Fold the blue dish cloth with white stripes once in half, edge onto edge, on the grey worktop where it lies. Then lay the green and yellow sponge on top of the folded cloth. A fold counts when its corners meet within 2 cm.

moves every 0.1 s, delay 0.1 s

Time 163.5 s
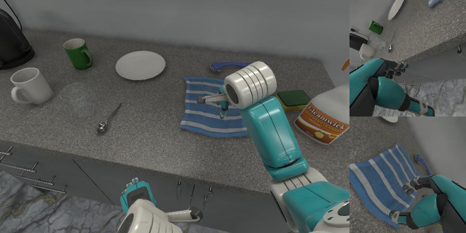C550 R532582323500600500508500600033t510509582i516553583m504552582r494527544l486526539e555575269 L491593271500600500542500409063t510508581i514431582m503430583r492430580l481431568e465584222

R499520499e499521502 L499520499e501521501
R500520499e499521501 L500520498e501521501
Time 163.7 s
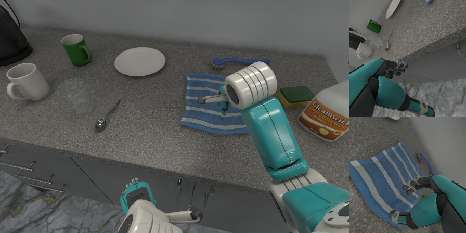C550 R532582323500600500508500600033t510509582i516553583m504552582r494527544l486526539e555575268 L491592270500600500542500409063t510508581i514431582m503430583r492430580l481431568e466584222

R500519498e498521501 L500520498e501521501
R500518498e498521502 L500519498e501521501
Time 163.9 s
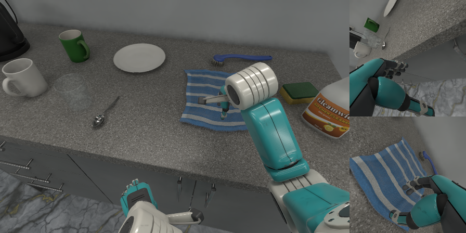C550 R533582323500600500508500600033t510509582i516553583m504552582r494527544l486526539e556576268 L491592270500600500542500409063t510508581i514431582m503430583r492430580l481431568e466584222

R499516499e498520504 L499517499e502521503
R499512499e498518505 L499513499e502518504
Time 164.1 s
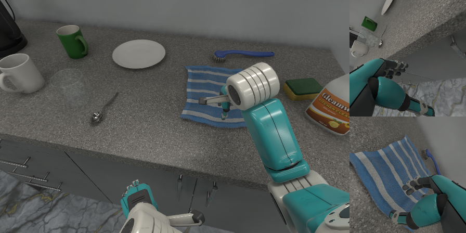C550 R533582322500600500508500600033t510509582i516553583m504552582r494527544l486526539e555576268 L491592269500600500542500409063t510508581i514431582m503430583r492430580l481431568e466584221

R500508498e498512503 L499508499e502512503
Re498506501
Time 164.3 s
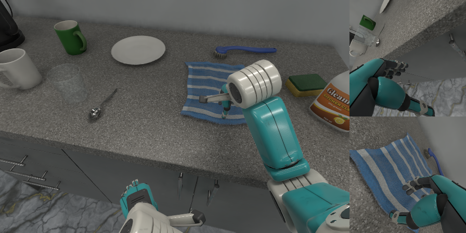C550 R533580322500600500508500600033t510509582i516553583m504552582r494527544l486526539e555576268 L491591269500600499542500409063t510508581i514431582m503430583r492430580l481431568e467584222

hold
hold
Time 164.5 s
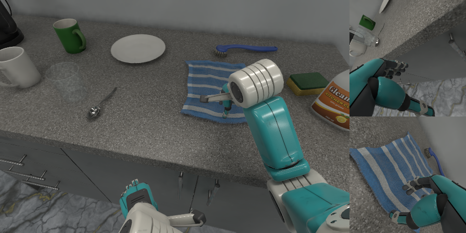C550 R533580322500600500508500600033t510509582i516553583m504552582r494527544l486526539e555577268 L491590269500600500542500409063t510508581i514431582m503430583r492430580l481431568e467585222

hold
R499506499
R498512499500501499500
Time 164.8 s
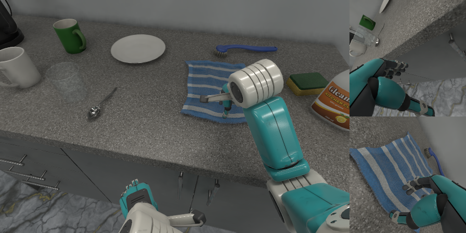C550 R533580322500600500508500600033t510509582i516553583m504552582r494527544l486526539e555577268 L491590269500600500542500409063t510508581i514431582m503430583r492430580l481431568e467585222

R498515499
R498515500
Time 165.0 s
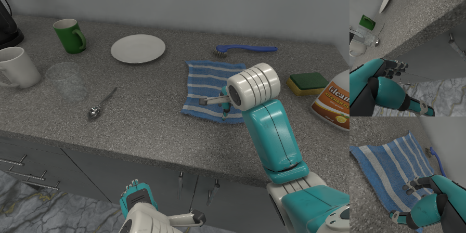C550 R533582322500600500509500600033t510509582i516553583m504552582r494527544l486526539e555577267 L491590269500600500542500409063t510508581i514431582m503430583r492430580l481431568e467585222

R499514500501500500500
R499512499
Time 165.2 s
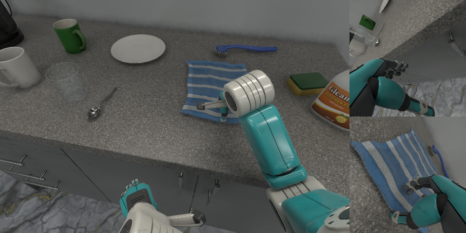C550 R533585322501600500509500600033t510509582i516553583m504552582r494527544l486526539e555578266 L491590269500600500542500409063t510508581i514431582m503430583r492430580l481431568e467585222

R499508498
hold
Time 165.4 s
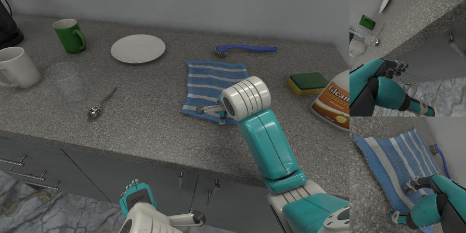C550 R532588322500600500509499600033t510509582i516553583m504552582r494527544l486526539e555579264 L491590269500600500542500409063t510508581i514431582m503430583r492430580l481431568e467585222

hold
Rt500506500i500495500m500496501 L500500499
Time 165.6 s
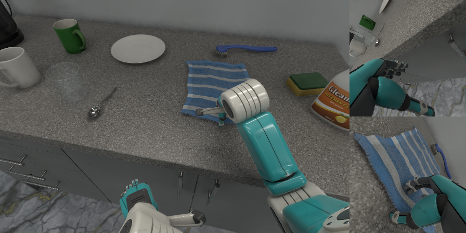C550 R532589322500600501509499600034t510509582i516553583m504553582r494527544l486526539e555579264 L491590269500600500542500409063t510508581i514431582m503430583r492430580l481431568e467585222

hold
Ri500495500m500495500
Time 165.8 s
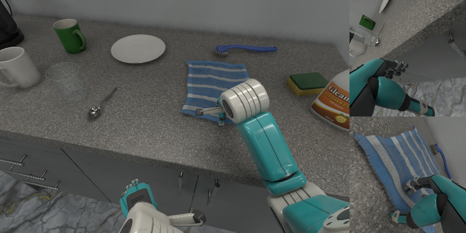C550 R532589322500600501509499600030t510512582i516552583m504551583r494527544l486526539e555579264 L491590269500600500542500409063t510508581i514431582m503430583r492430580l481431568e467585222

Rt500504500i500494500m500495500
Rt500504500i500494500m500495500
